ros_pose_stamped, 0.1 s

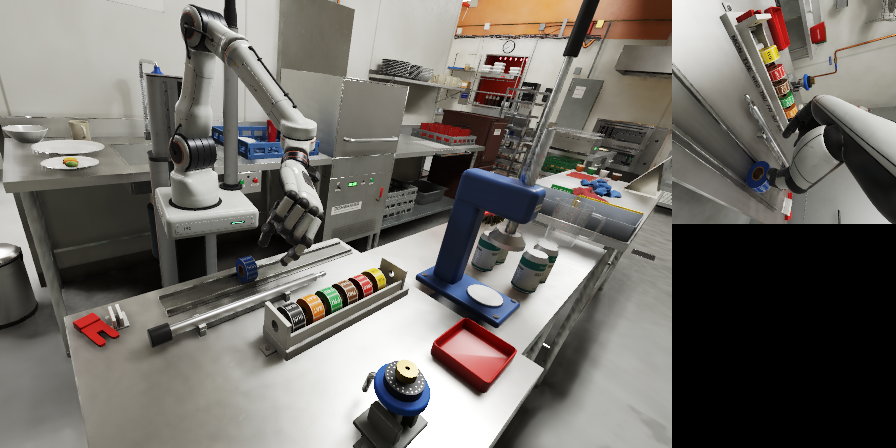R 611 60 91, 10 -59 -80, 99 16 1, 44, tips 21 22 176, 21 111 178, 9 62 105, -14 58 93, -30 56 84. Camera 1182 -205 448, -74 54 -41, 54 83 13
pose: {position: {x: 0.6109, y: 0.0596, z: 0.0913}, orientation: {x: 0.617, y: 0.722, z: -0.201, w: 0.241}}
gripper: {position: 0.0439}
thumb: {thumb_x: 0.0210, thumb_y: 0.0216, thumb_z: 0.1764}
index: {index_x: 0.0211, index_y: 0.1112, index_z: 0.1781}
middle: {middle_x: 0.0089, middle_y: 0.0622, middle_z: 0.1049}
ring: {ring_x: -0.0137, ring_y: 0.0576, ring_z: 0.0931}
little: {little_x: -0.0302, little_y: 0.0559, little_z: 0.0842}

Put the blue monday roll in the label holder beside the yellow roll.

pose: {position: {x: 0.5858, y: 0.0295, z: 0.0855}, orientation: {x: 0.621, y: 0.722, z: -0.201, w: 0.229}}
gripper: {position: 0.0441}
thumb: {thumb_x: 0.0214, thumb_y: 0.0219, thumb_z: 0.1764}
index: {index_x: 0.0216, index_y: 0.1116, index_z: 0.1781}
middle: {middle_x: 0.0089, middle_y: 0.0622, middle_z: 0.1045}
ring: {ring_x: -0.0138, ring_y: 0.0576, ring_z: 0.0928}
little: {little_x: -0.0299, little_y: 0.0559, little_z: 0.0842}
